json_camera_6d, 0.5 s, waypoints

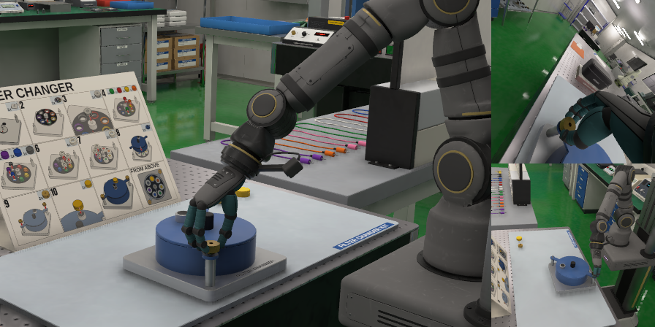R -51 120 1231, -4 96 26, -85 11 -52, 18, tips 12 24 104, 20 55 105, 5 56 105. Base. Camera 537, 4 -97 -26
{"arm": {"position": [-0.051, 0.120, 1.231], "rotation": [0.529, 0.244, -0.813, -0.847, 0.106, -0.520], "gripper": 0.018, "thumb": [0.012, 0.024, 0.104], "index": [0.020, 0.055, 0.105], "middle": [0.005, 0.056, 0.105]}, "base": [0.000, 0.000, 0.000]}

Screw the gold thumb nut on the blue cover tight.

{"arm": {"position": [-0.052, 0.120, 1.231], "rotation": [0.075, 0.266, -0.961, -0.996, -0.019, -0.083], "gripper": 0.004, "thumb": [0.014, 0.040, 0.099], "index": [0.019, 0.047, 0.103], "middle": [0.005, 0.046, 0.102]}, "base": [0.000, 0.000, 0.000]}
